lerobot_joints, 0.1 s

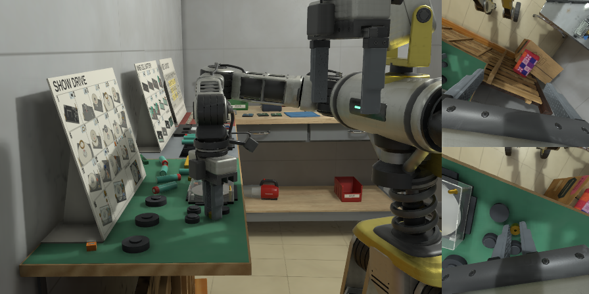R joints 97 31 -98 108 -85 84 -121, 398 -86 1024, -1 0 -100, -30 96 0, 17. L joints 155 54 -114 110 -46 106 -126, 310 240 1284, 0 0 -100, 0 100 0, 110. Torso joints 477. Base. Camera 608 734 1348, -26 -94 -22, -96 27 -2
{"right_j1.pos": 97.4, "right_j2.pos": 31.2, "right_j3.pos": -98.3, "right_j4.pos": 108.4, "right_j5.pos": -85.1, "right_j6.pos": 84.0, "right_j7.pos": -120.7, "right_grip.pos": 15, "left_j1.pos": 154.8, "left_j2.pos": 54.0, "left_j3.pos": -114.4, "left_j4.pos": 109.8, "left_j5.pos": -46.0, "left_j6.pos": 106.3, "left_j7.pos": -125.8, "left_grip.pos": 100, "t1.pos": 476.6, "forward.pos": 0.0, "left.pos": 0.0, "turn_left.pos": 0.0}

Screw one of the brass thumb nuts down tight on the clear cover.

{"right_j1.pos": 100.3, "right_j2.pos": 32.0, "right_j3.pos": -95.4, "right_j4.pos": 108.5, "right_j5.pos": -81.5, "right_j6.pos": 87.4, "right_j7.pos": -125.4, "right_grip.pos": 8, "left_j1.pos": 154.7, "left_j2.pos": 53.9, "left_j3.pos": -114.4, "left_j4.pos": 109.7, "left_j5.pos": -46.0, "left_j6.pos": 106.3, "left_j7.pos": -125.8, "left_grip.pos": 100, "t1.pos": 476.6, "forward.pos": 0.0, "left.pos": 0.1, "turn_left.pos": 0.0}
